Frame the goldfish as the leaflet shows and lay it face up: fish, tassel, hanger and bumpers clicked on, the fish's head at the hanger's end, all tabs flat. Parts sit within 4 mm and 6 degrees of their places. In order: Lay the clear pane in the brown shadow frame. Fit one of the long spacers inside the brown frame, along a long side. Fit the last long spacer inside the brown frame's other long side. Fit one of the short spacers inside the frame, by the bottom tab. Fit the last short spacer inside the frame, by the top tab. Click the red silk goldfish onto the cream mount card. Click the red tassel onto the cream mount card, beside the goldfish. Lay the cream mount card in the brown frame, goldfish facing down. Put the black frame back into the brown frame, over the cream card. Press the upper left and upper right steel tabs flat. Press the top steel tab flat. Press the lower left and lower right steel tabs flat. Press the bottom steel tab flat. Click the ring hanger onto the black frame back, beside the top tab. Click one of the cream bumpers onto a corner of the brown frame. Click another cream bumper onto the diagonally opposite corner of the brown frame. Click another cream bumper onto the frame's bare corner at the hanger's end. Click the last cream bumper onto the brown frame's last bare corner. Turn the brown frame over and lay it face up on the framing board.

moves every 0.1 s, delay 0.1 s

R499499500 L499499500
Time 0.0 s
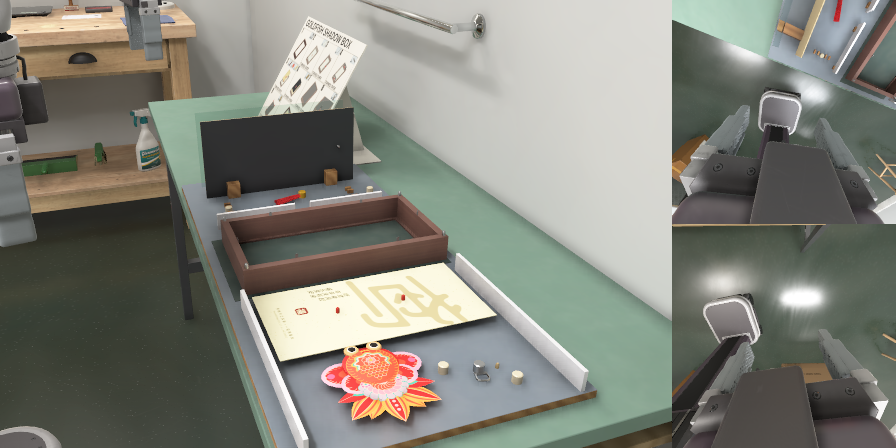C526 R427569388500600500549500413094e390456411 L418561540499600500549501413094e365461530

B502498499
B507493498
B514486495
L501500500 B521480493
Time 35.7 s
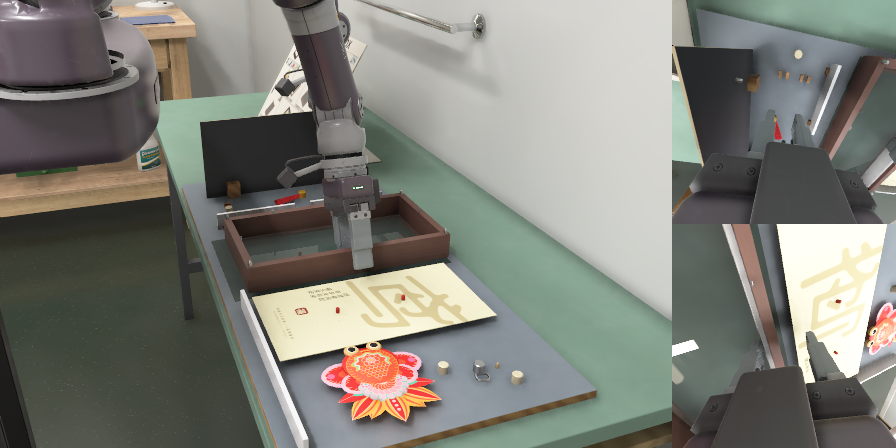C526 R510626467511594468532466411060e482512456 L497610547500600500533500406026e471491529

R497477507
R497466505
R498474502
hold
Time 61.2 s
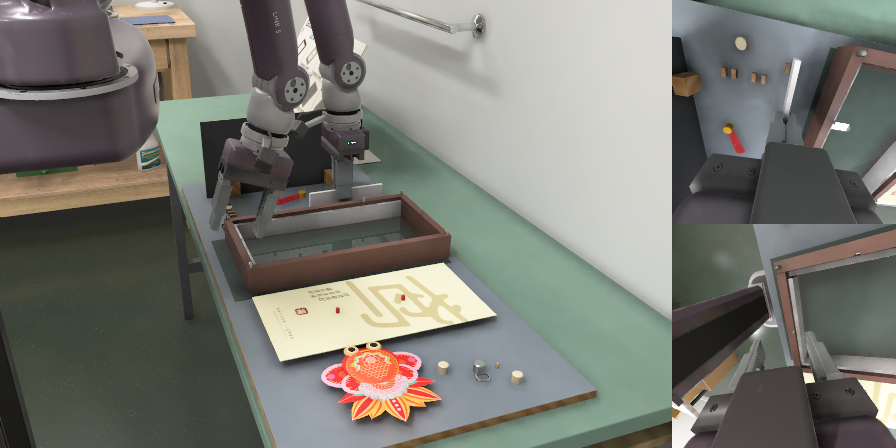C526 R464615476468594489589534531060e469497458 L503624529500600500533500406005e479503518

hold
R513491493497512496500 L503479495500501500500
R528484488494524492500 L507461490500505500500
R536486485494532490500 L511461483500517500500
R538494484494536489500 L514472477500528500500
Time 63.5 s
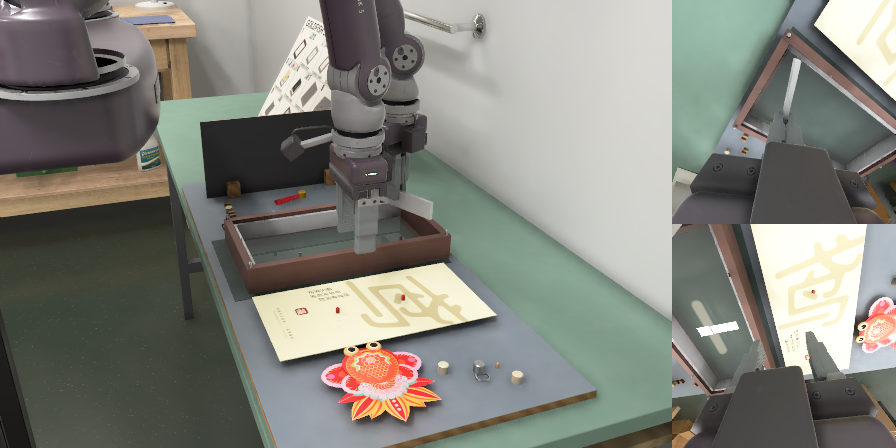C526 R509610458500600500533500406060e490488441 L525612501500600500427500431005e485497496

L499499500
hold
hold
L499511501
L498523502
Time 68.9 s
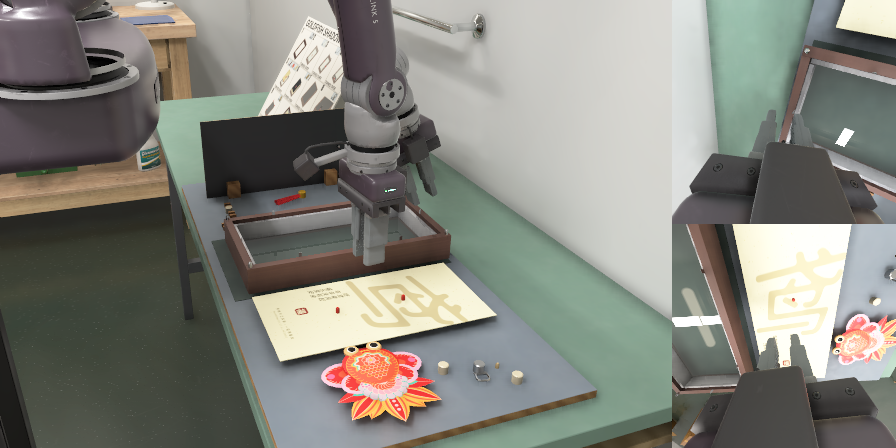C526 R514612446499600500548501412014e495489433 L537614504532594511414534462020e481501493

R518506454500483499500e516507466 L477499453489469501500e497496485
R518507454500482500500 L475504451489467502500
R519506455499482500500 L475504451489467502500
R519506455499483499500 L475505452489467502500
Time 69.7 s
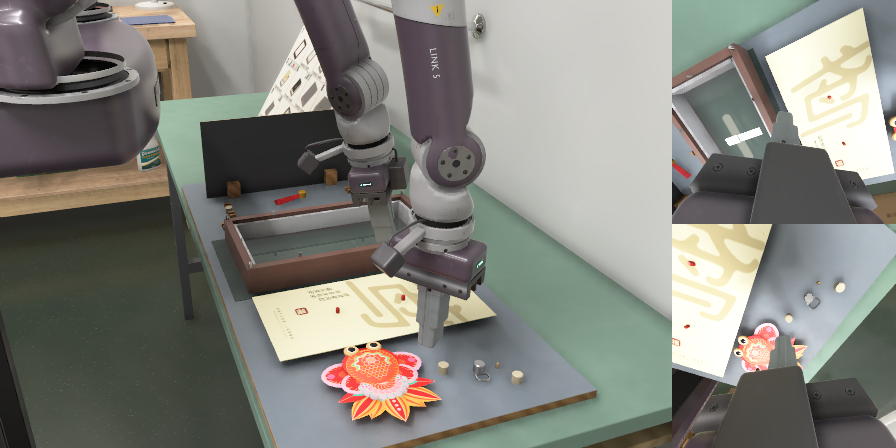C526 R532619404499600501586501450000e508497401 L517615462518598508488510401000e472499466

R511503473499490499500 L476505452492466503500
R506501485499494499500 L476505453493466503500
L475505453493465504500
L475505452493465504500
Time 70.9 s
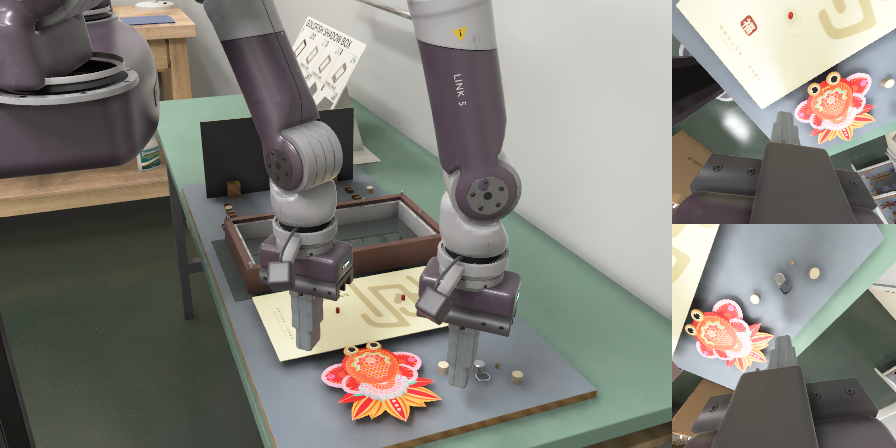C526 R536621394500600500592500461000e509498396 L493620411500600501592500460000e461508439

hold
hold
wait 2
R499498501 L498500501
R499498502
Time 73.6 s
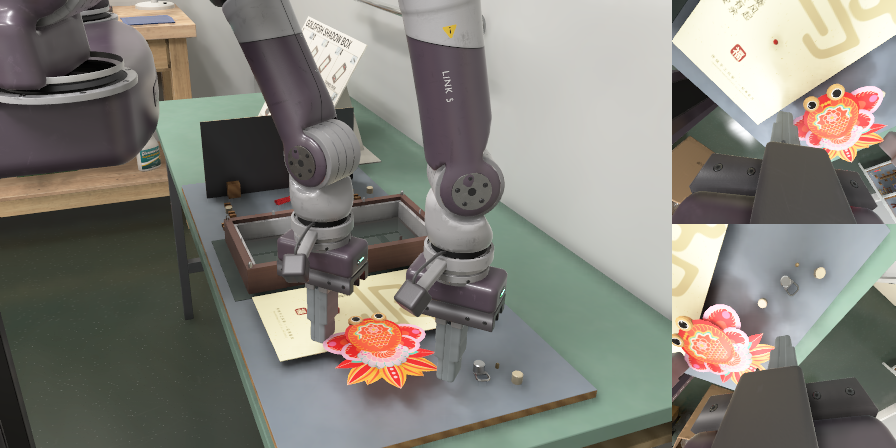C526 R533621397501600500588499452000e509498398 L498621418499600501587501451000e464509443

R491500509500518502500 L513497525499518499500e507498517
R490499509501518501500 L514497525499518499500e508498517
R490499510501518501500 L515497525500518498500e508500516
R490500511500517501500 L516498524500518498500
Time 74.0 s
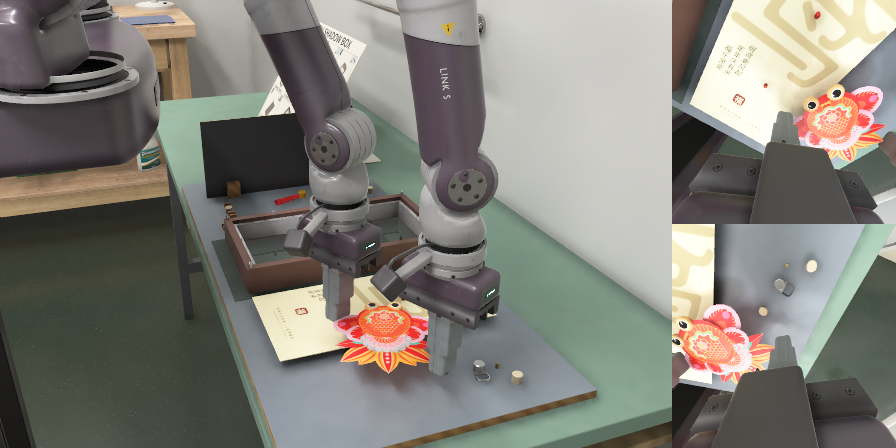C526 R531621401501600500570499428000e508497401 L503621431499600500570501428000e468508452

R489500511500517501500 L516498523500518499500
R489500512500518501500 L516498522500517499500
R489500513501518501500 L516498521499517498500
R489500514501518501500 L517498520499518498500
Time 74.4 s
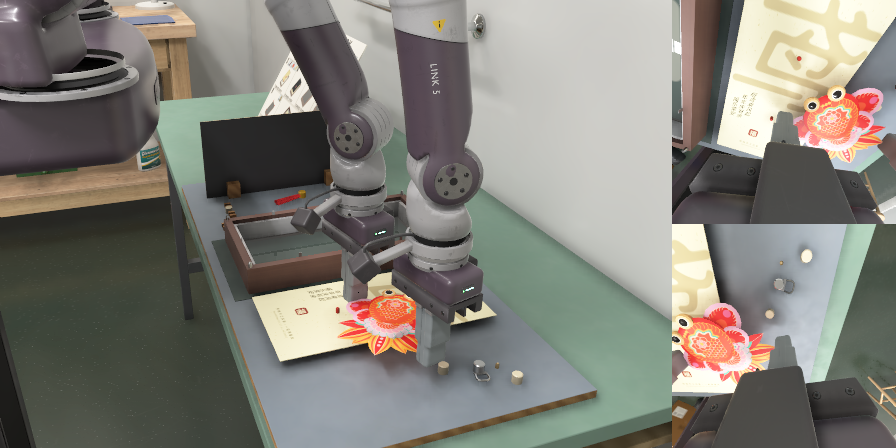C526 R529621404501600499552499414000e508497403 L508622440498600501552501414000e471509457

R489499515500518501500 L517498519500518498500
R489499516500518501500 L517498519500518499500
R489499516501518501500 L517498518499518499500
R489499517501517500500 L517498517499518499500
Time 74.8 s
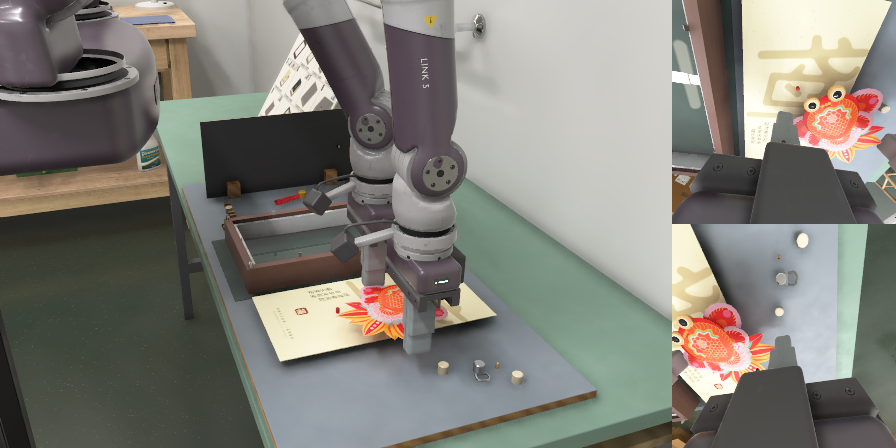C526 R525621410500600499524499403000e507496409 L516622450499600500524501403000e475511464

R490499518501517500500 L517498517500517498500
R490499519500518500500 L516498516500517498500
R490499520500518501500 L515499516500518499500
R491499521501518500500 L515499515500518499500
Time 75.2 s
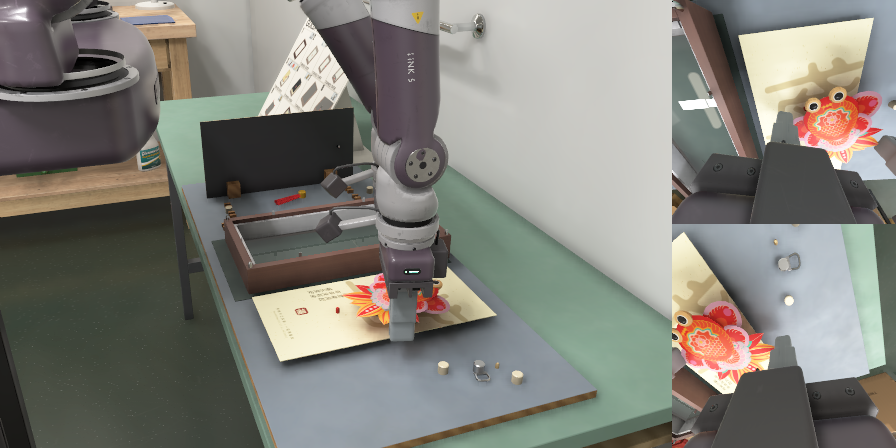C526 R521621416500600499502499400000e505496413 L522621457500600500502500400000e477512468

R492499521501518500500 L515499514499518499500
R492499522501517500500 L515499514499518500500
R492499523500517500500 L514499514500517500500
R494499518500514500500 L511499510500514499500
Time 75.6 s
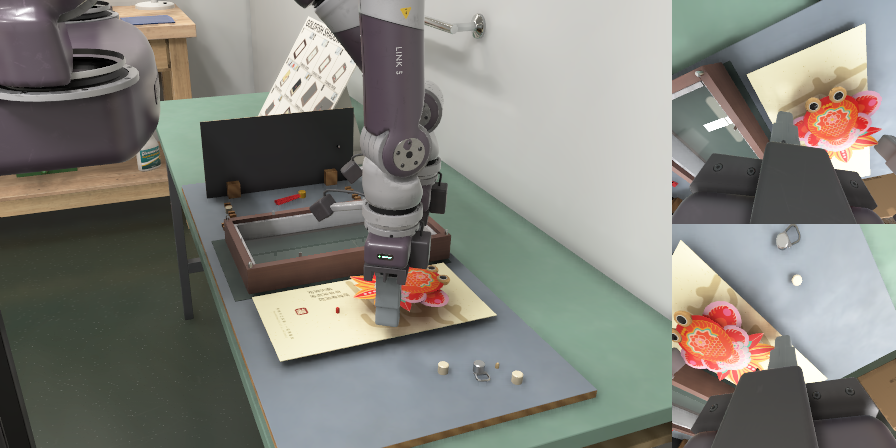C526 R517622426500600500473500404000e503496422 L530622464499600500473500404000e481517473

R497499509
hold
L498499499
hold
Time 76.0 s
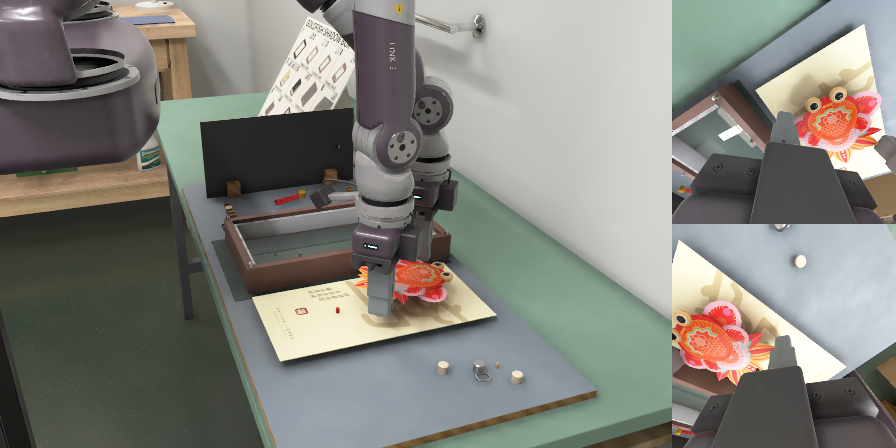C526 R516622429500600500464500407000e503496424 L532622466500600500464500407000e481518474

hold
R502502499500497500500 L497503500500497501500
R504505498500494501500 L495506500500493501500
R503505498500495501500 L495506499
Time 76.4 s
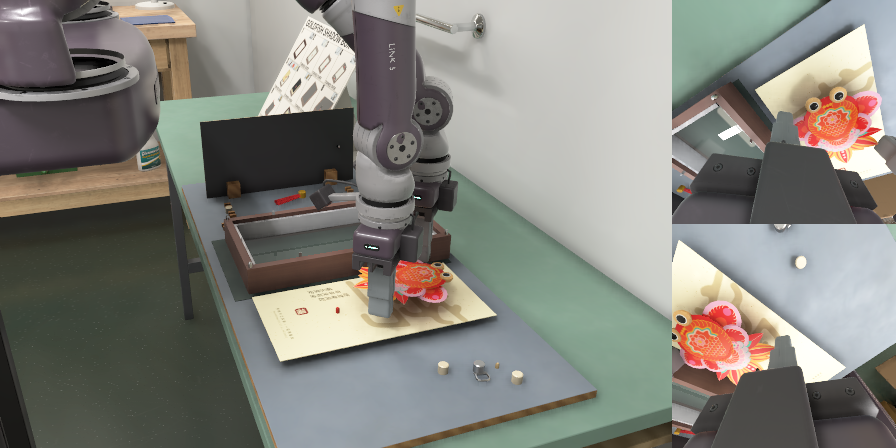C526 R517622429499600500466500406000e503496424 L532622466500600500466500406000e481518474

R501503500 L497504499499498501500
R500504501 L498505499
R500505501 L499506500
R500506501 L499507500
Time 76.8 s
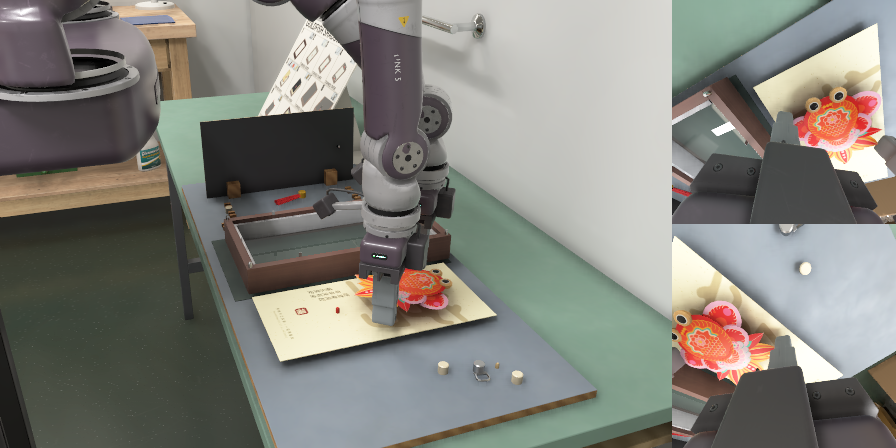C526 R518625428498600500470499405000e504499423 L531625466498600500470499405000e481521474

R500507501 L498507500
Re498507500
L498502499
R499498501 L498499499
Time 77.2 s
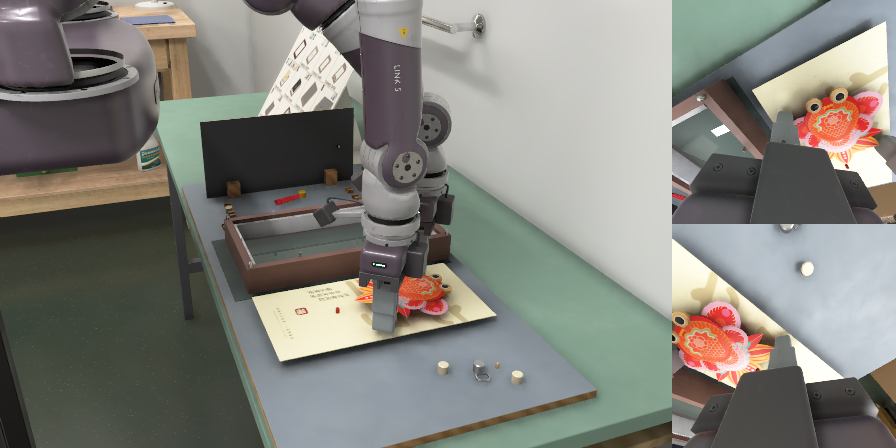C526 R518627428498600500470499405000e504502423 L531627466498600499470499405000e481524474

R499495501 L499495499
R500493501 L499493499
R500492501 L498492499
hold
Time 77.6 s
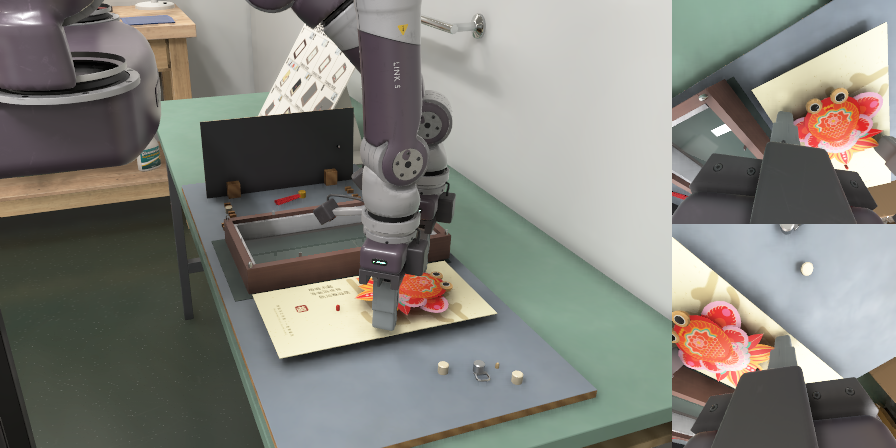C526 R518626428498600500470499405000e503500423 L531626466498600499470499405000e481522474

hold
L499499500500500500500
hold
hold
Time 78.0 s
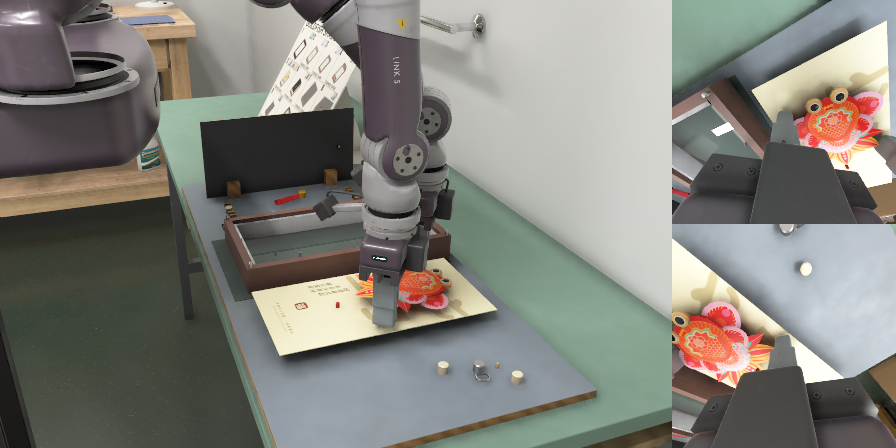C526 R518625428498600500470499405000e503499423 L531625466499600500470499405000e481521474

hold
R499500501 L498501499
R499502501 L498503499
R499503501 L498503499
R499503500 L499502500
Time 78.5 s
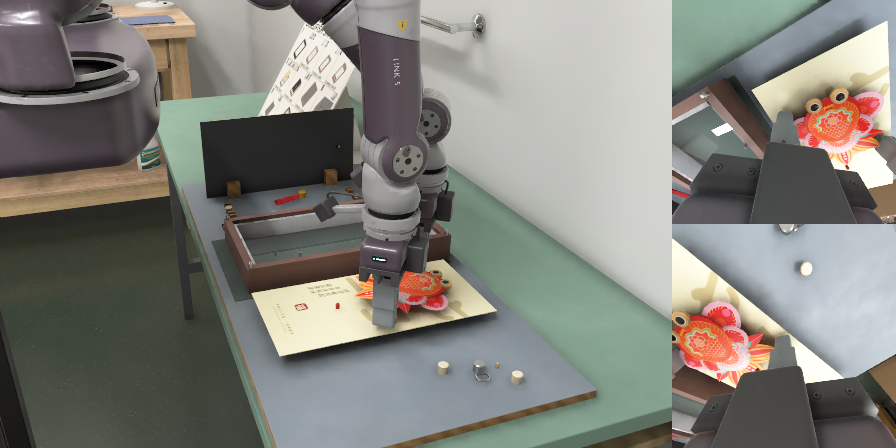C526 R518626428498600500470499405000e503501423 L531626466499600500470499405000e481522474

R498501497 L500501504
R497496493 L501497508
R496484492 L501484508
R496475494 L500472508500500500524
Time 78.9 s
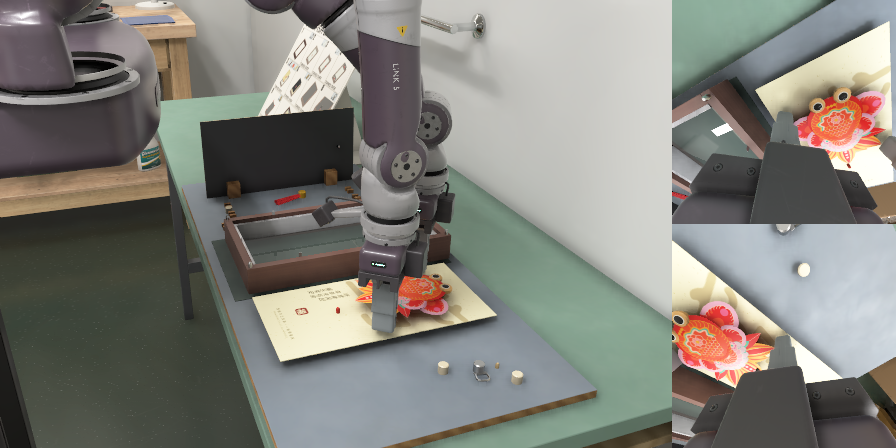C526 R517625426499600500470500405000e503498421 L532626468498600500470499405000e481520476

R498481497 L494465514500498500500
R498493499 L486465523500495500500
L479476534500491500500
L474490542501489500500
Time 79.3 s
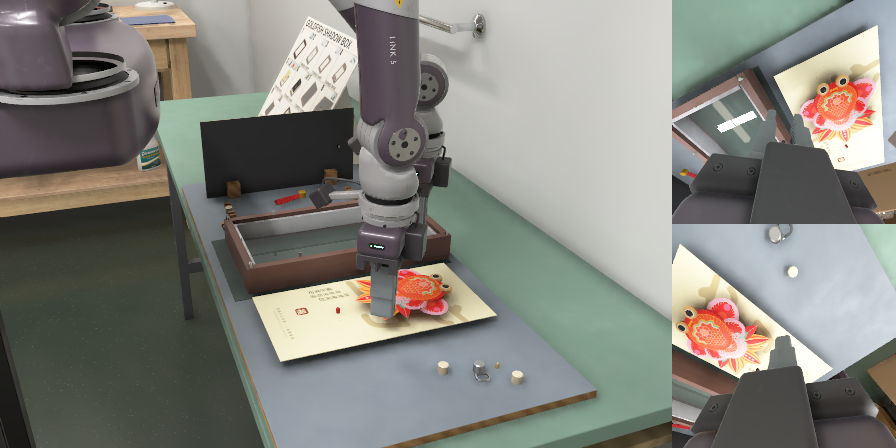C526 R517619425499600500470500405000e502494420 L529614474499600499473499404024e480508479

L471499545501488501500
L471502545500487501500
L471503545500487500500
L471504545501487500500
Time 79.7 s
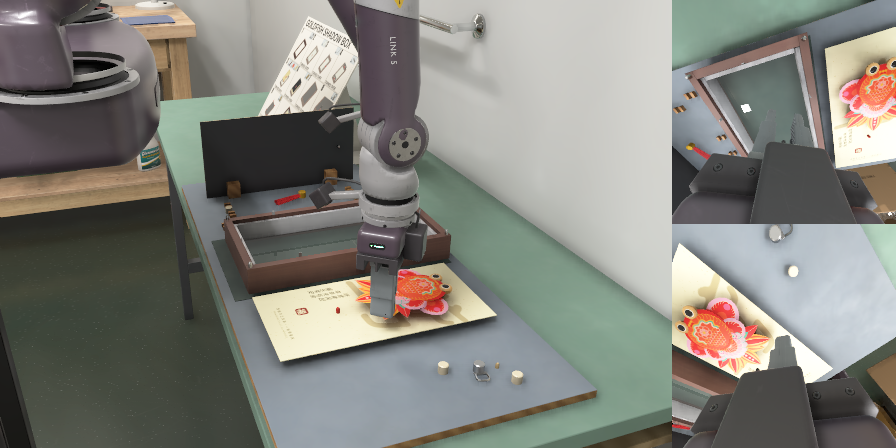C526 R517619425498600500470499405000e502494420 L516612494499600499493499400024e475499493

L471504544501487500500
L471504544501487500500
L471504545501487501500
L471504545501487501500
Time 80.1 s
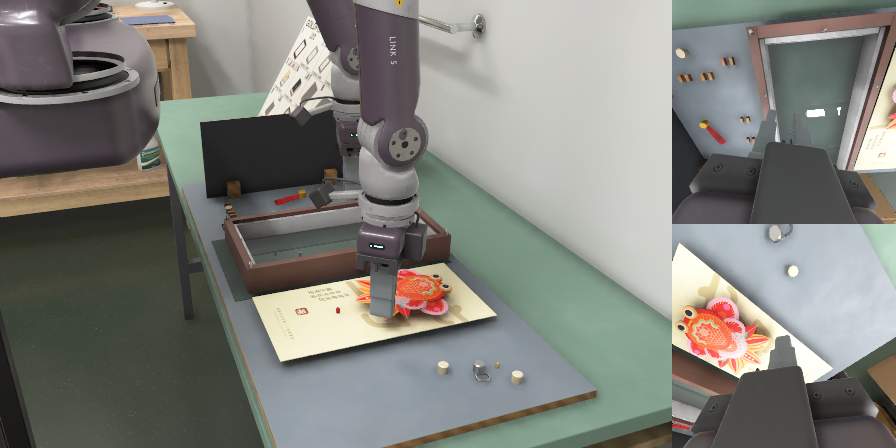C526 R517619425498600500470499405000e502494420 L506614511500600499510499400024e471497502

L471504544501488500500
L471504544501488500500
L471504545501487500500
L472504543501487500500
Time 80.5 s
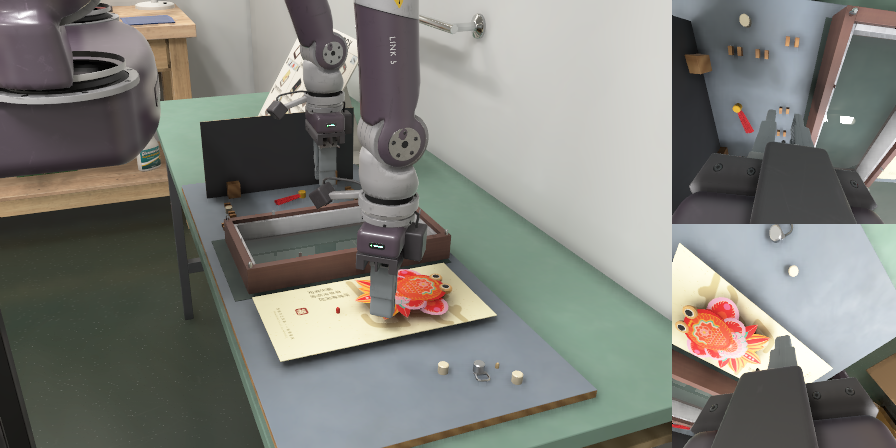C526 R517619425499600500470499405000e502494420 L493616532500600499530499405024e464497519

L476503536501490500500
L482502527501493500500
L490501515501495501500
L496500504501498501500
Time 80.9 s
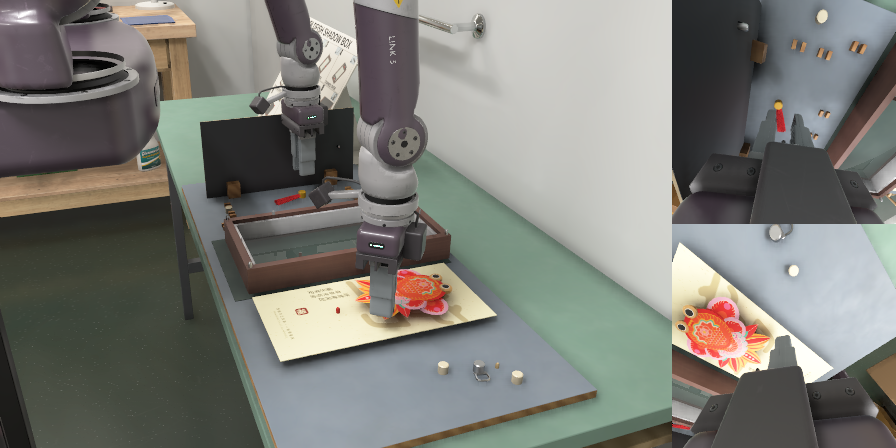C526 R517619425499600500470499405000e502494420 L484618546500600499543499410024e459499527

R500499499 L499499500
hold
hold
hold
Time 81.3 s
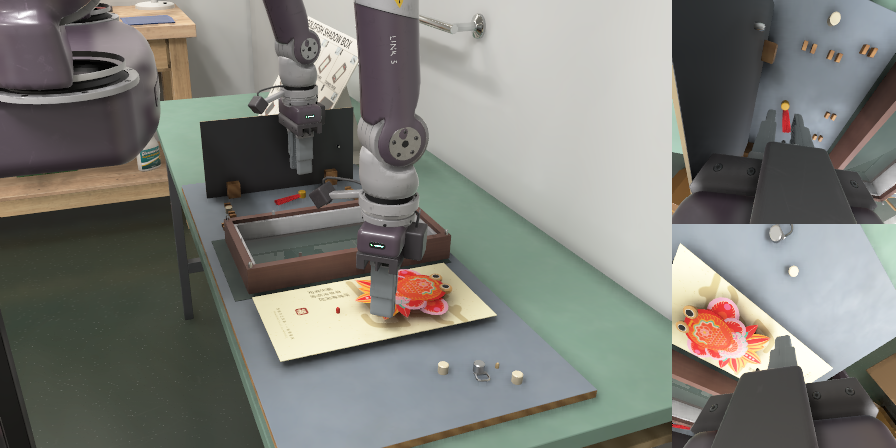C526 R517619425499600500470499405000e502494420 L484618546500600500544500410024e459499527

hold
L500499499
R500500498 L500499498
L500499498
hold
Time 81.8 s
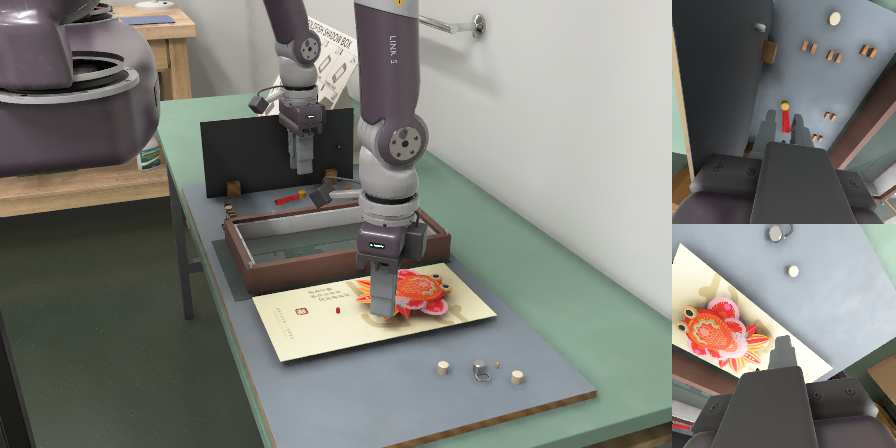C526 R517619425499600500470499405000e502494420 L484618546500600500544500410024e459499526

hold
hold
L500509498505495502503
L500519496509491505500
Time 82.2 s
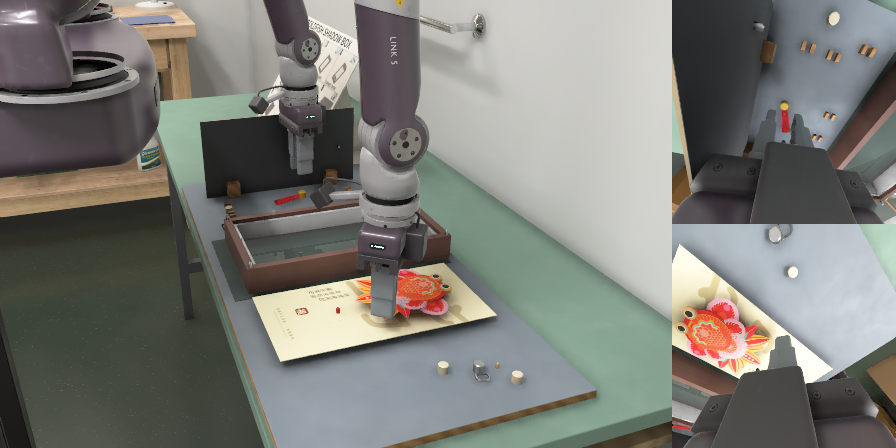C526 R517619425499600500470499405000e503494420 L484618546499600501545501410024e459499526

L500525497508492504495
L500526499505496502500
R499499500 L499519500
L498510500501499500500
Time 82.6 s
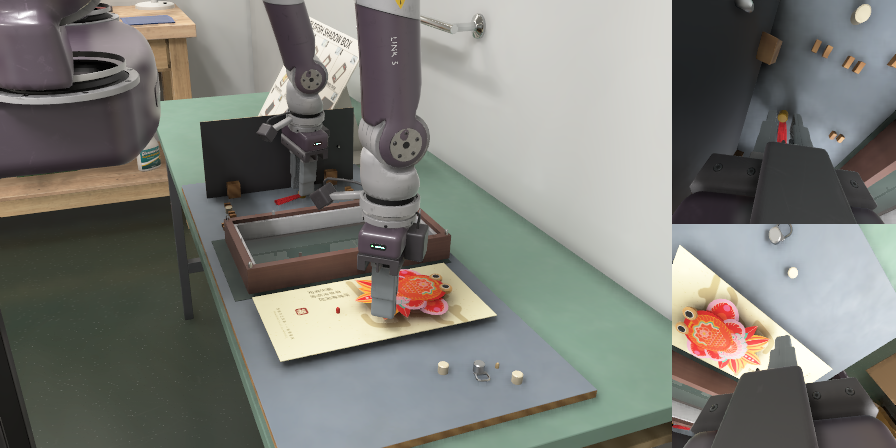C526 R517619425499600500470499405000e503494420 L484629545493599510552512416022e463508523

L499503500
hold
hold
L499499499500500500478
hold
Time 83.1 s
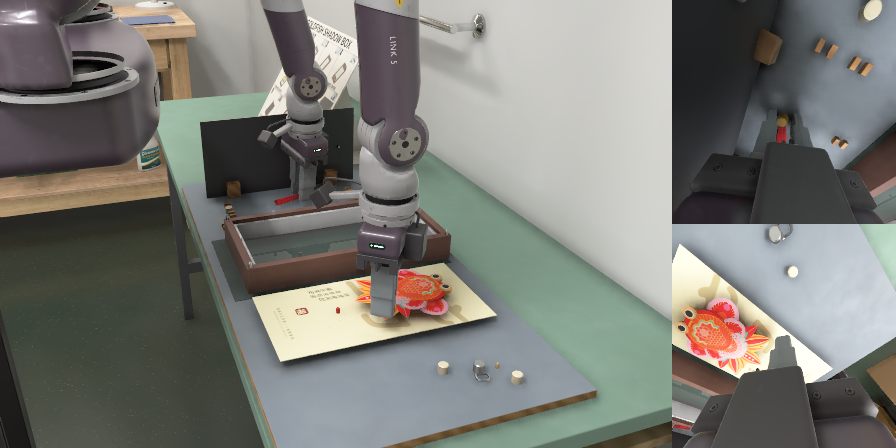C526 R517619425499600500470499405000e502494420 L484631545493599510553512416022e463511523

L499499500
hold
L500498500
L500491499e497494496
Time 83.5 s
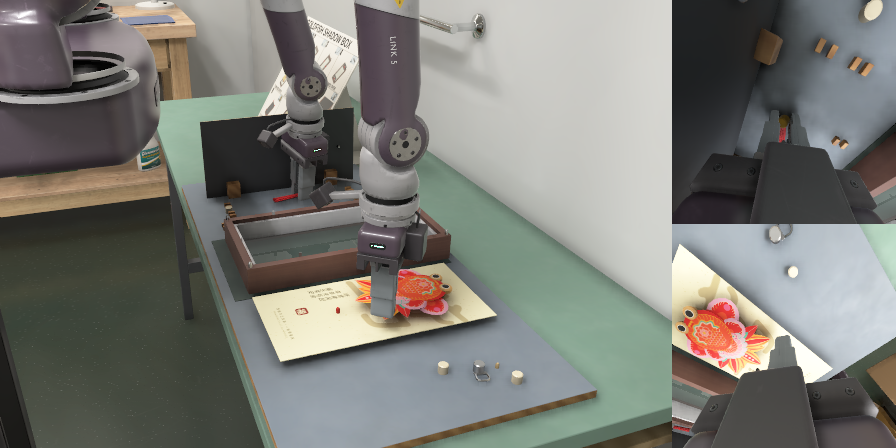C526 R517619425499600500470499405000e503494420 L484630546493599510553512416016e463511523

L500485499e495490496
L499488499
hold
hold
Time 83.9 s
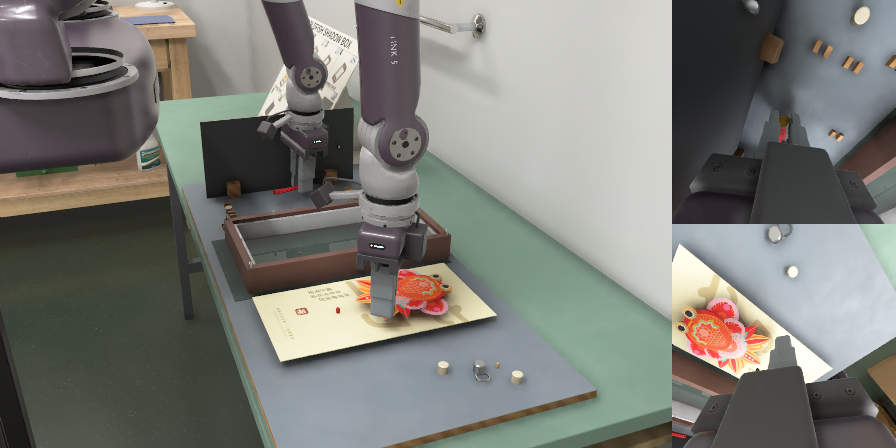C526 R517619425498600500470499405000e503494420 L484627545493599510553512416016e462508522

hold
L503504490494505496500
L506508483489509493500
L504509488492507495500
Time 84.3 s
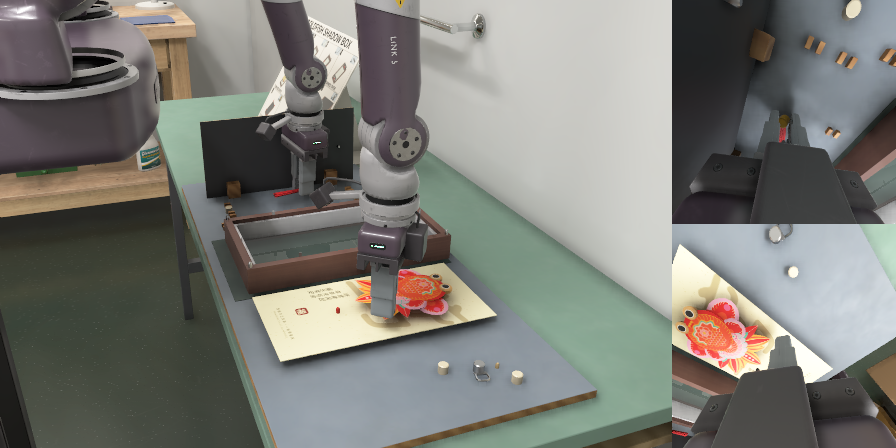C526 R517619425499600500470499405000e503494420 L485628543497600505549506413016e462508522

L501507496497502498515
L500504499500500499508
hold
L499499499
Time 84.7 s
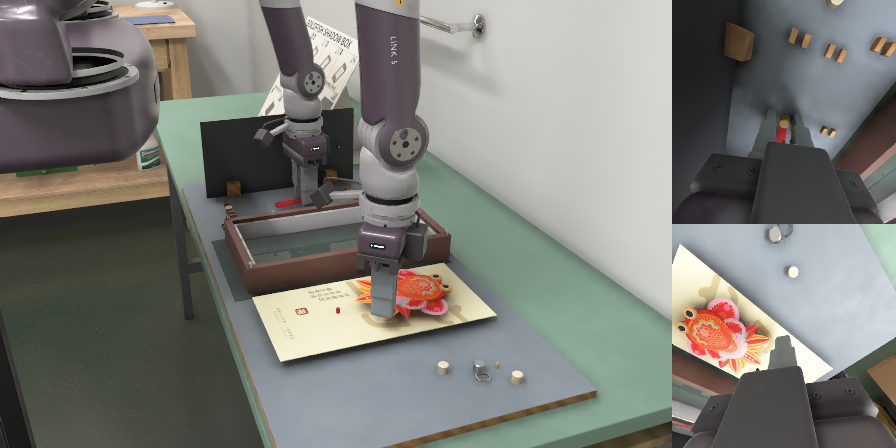C526 R517619425499600500470499405000e503494420 L486631541500600500546500411024e463510524

hold
hold
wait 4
L500498499500499500500
L500498498500498500476
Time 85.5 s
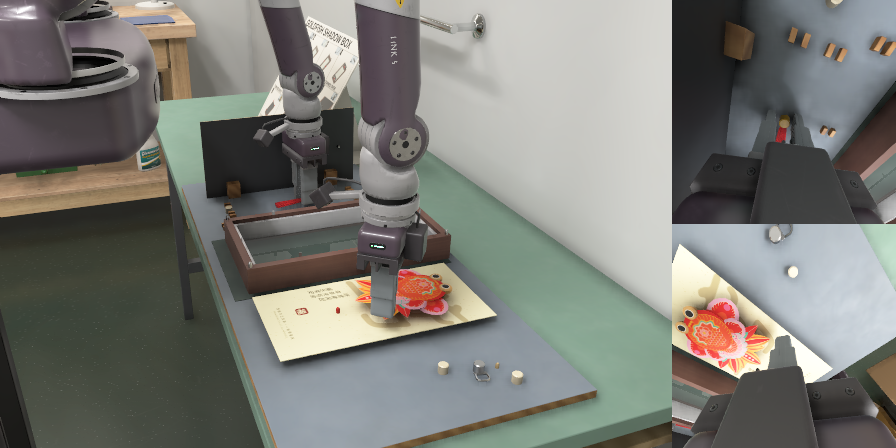C526 R517619425499600500470499405000e503494420 L486631541500600500546500411024e463510524

L500498499500498500500
hold
hold
L499498499
L499492499
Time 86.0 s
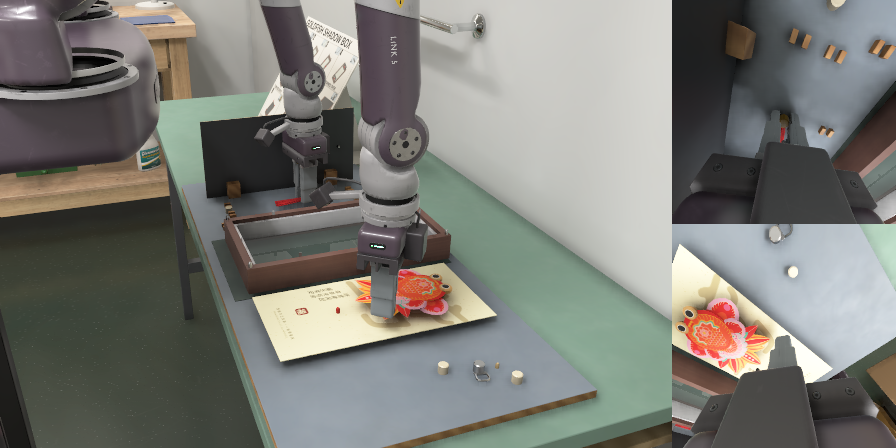C526 R517619425499600500470499405000e503494420 L486630541500600500548500412014e463510524

L499486499
L499488499
hold
hold
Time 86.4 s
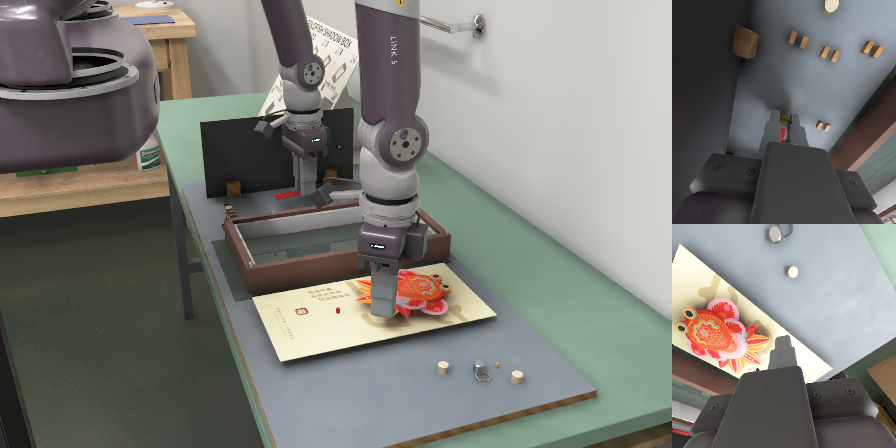C526 R517619425499600500470499405000e503494420 L486626540500600500548500412014e462506524

hold
R515494489500490500500 L502482487
R531490478500480499500 L505467472500501500500
R538488472501476499500 L508471457500502500500
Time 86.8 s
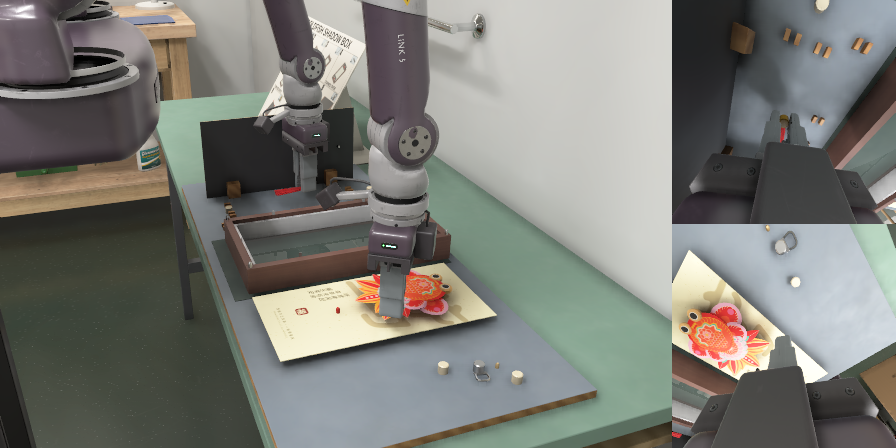C526 R522618423499600500480499402000e504493418 L487622537500600501548500412014e462503522

R538488471500476500500 L508485447499503500500
R538488473500476500500 L509494445499503500500
R537488475500476499500 L510497444499502500500
R530490479500480499500 L510498444499502500500
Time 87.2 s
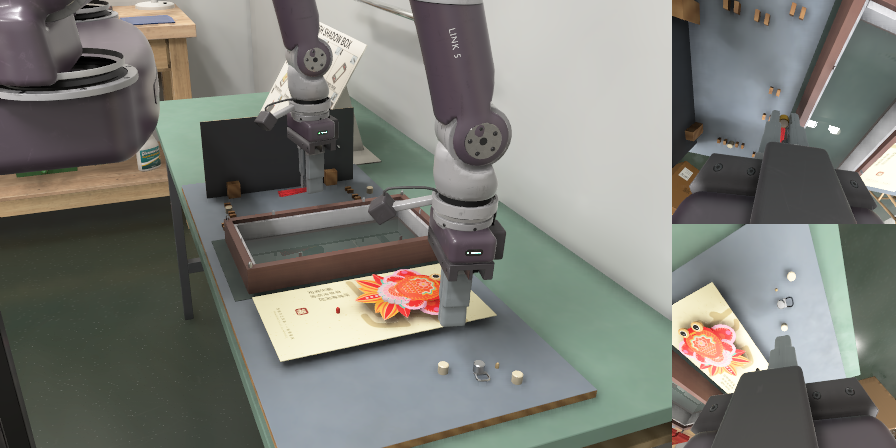C526 R538613410499600501515501401000e508492408 L490616516500600501545501410014e466494508

R522492484499485499500 L509498444499503500500
R511495491499492499500 L508498443498503500500
L508498443498502500500
R499499500 L508499444499502500500
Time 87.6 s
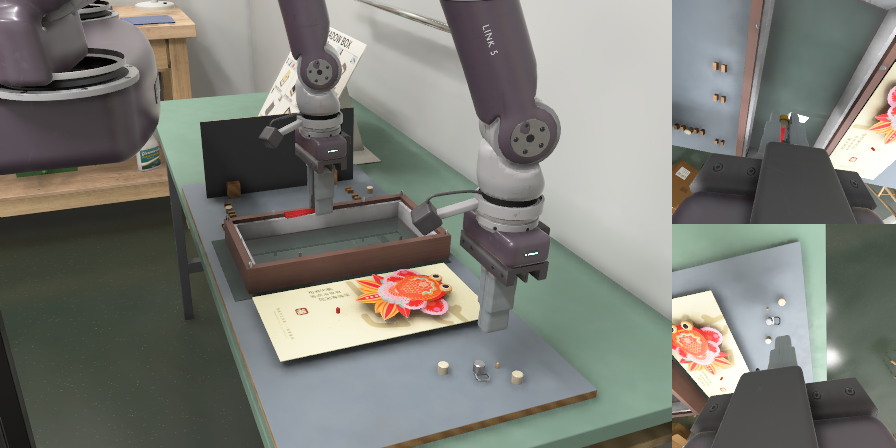C526 R546610405500600500533500406000e510493402 L495615492500600501541501409014e469493492

L509498444499503500500
L509498444498503500500
L509498444498503500500
L508498444
